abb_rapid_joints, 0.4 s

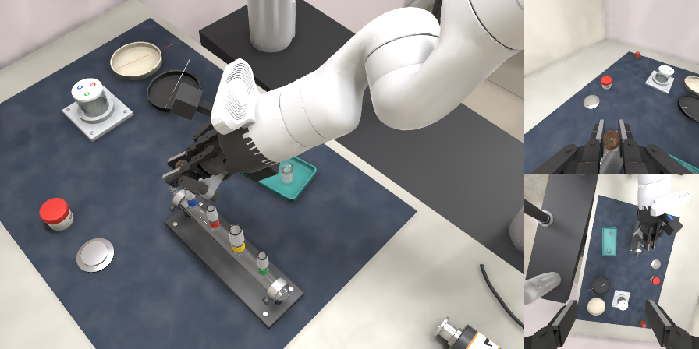R joints 28 -3 2 83 -4 94 79, 338 -163 1192, 6 11 -99, 96 27 9, 85. L joints 1 26 -40 129 -5 -19 24, 473 -13 954, 51 -59 -63, -76 -65 0, 17. Camera 615 344 1451, -35 -46 -82, -77 64 -4
T_ROB_R: MoveAbsJ [28.5,-2.6,1.5,82.9,-4.1,93.7,78.7], vmax, fine, tool0;
T_ROB_R: g_MoveTo 85.3;
T_ROB_L: MoveAbsJ [1.5,25.8,-39.6,128.9,-5.0,-19.3,24.4], vmax, fine, tool0;
T_ROB_L: g_MoveTo 17.3;

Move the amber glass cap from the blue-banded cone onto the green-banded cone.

T_ROB_L: MoveAbsJ [-5.0,25.1,-43.4,130.3,-1.0,-18.4,22.8], vmax, fine, tool0;
T_ROB_L: g_MoveTo 0.0;
